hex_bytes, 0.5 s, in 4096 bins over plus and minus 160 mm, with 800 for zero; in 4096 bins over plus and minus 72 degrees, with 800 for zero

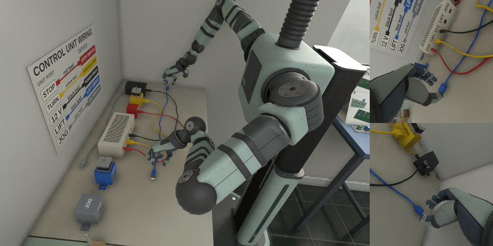R -20 608 1152, 1 98 19, -99 -2 16, 25, tips 13 20 105, 20 58 105, 5 58 105, -8 34 56. L -24 606 535, -7 98 -19, 99 4 -15, 25, tips 13 -20 104, 20 -58 105, 5 -58 105, -8 -34 55. Base. Camera 660, 7 61 79, 99 -11 0

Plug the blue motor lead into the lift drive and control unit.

8428929CA800800800B0A8008008008008008008008008008008008007FC73C9F480B7F980DAF2800800800800800800800800800800800800800800800
